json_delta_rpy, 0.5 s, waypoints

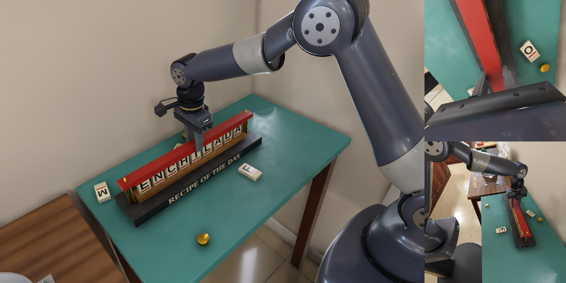R 596 121 111, 0 1 -100, 100 -2 0, 32. Camera 83 506 626, 59 -52 -62, -68 -73 -3

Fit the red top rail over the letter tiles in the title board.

{"arm": {"position": {"x": 0.3, "y": 0.1, "z": 1.3}, "grip": 0.40}}
